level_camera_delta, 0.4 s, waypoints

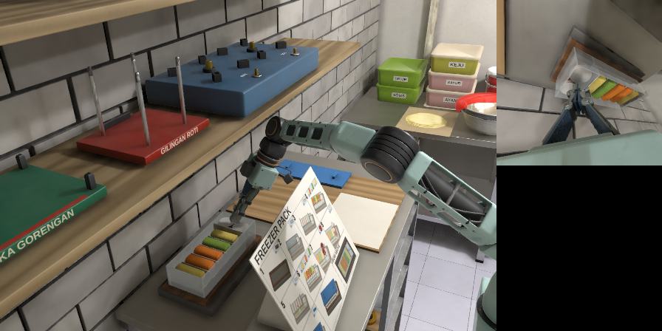R -66 703 1049, -48 87 -13, 28 1 -96, 0. Base. Camera 825, -2 46 89, 100 5 0

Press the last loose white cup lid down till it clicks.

R468512518500500500500 B500500500
